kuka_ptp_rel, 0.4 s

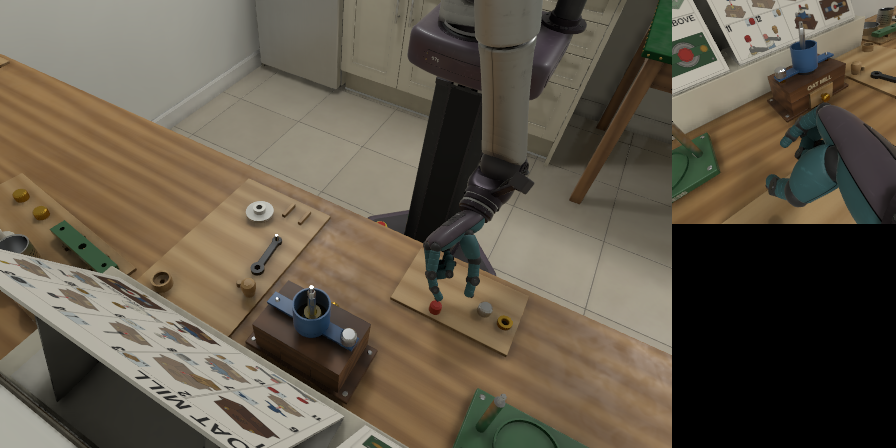R joints -18 67 17 116 37 -68 46, 520 196 86, 57 46 -68, 65 -76 3, 23, tips 15 20 124, 15 73 126, 6 44 74, -10 40 66, -21 39 60. Torso joints 798. Base. Camera 1005 242 730, -58 -33 -74, -52 85 3

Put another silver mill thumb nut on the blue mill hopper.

PTP_REL {A1 1.68, A2 -0.60, A3 -4.32, A4 3.76, A5 -22.20, A6 4.67, A7 -1.27}
GRIP(23.4)
